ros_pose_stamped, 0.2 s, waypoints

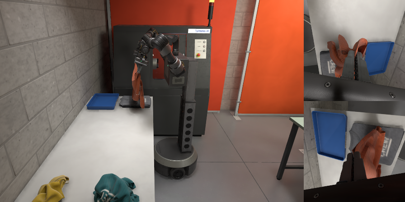R 445 -259 452, 33 -2 -94, -92 -23 -32, 2. L 426 204 461, 32 -4 -95, 92 -24 32, 4. Base. Camera 477 2022 934, -9 -92 -39, -100 9 1
right_pose: {position: {x: 0.4445, y: -0.2588, z: 0.4524}, orientation: {x: -0.773, y: 0.612, z: -0.137, w: 0.097}}
right_gripper: {position: 0.0019}
left_pose: {position: {x: 0.4261, y: 0.2037, z: 0.4610}, orientation: {x: 0.779, y: 0.605, z: 0.116, w: 0.115}}
left_gripper: {position: 0.0036}
base: {forward: 0.0000, left: 0.0000, turn_left: 0.000}

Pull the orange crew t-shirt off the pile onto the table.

right_pose: {position: {x: 0.4313, y: -0.2853, z: 0.4691}, orientation: {x: -0.728, y: 0.658, z: -0.148, w: 0.119}}
right_gripper: {position: 0.0000}
left_pose: {position: {x: 0.4364, y: 0.2266, z: 0.4727}, orientation: {x: 0.753, y: 0.630, z: 0.131, w: 0.134}}
left_gripper: {position: 0.0002}
